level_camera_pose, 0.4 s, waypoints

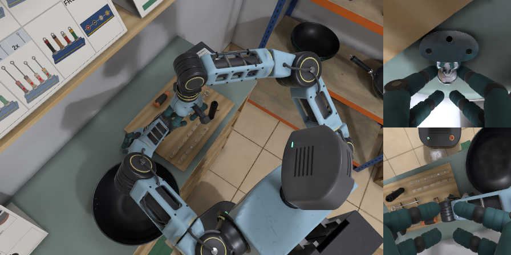R 41 719 403, 0 100 0, -80 0 -60, 13, tips 19 -15 109, 19 15 109, -19 15 109, -19 -15 109. L -167 1057 440, -65 74 -19, 28 0 -96, 22, tips 18 19 134, 19 -19 134, -19 -11 131, -19 11 131. Base. Camera 1090, 8 88 46, 100 -9 0
R510680351500600500420500440013t500500500i500500500m500500500r500500500 L458764360435574481528500404022t500500500i500500500m500500500r500500500 B500500500

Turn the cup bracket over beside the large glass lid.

L459765360436574481528500404052t500520496i500492496
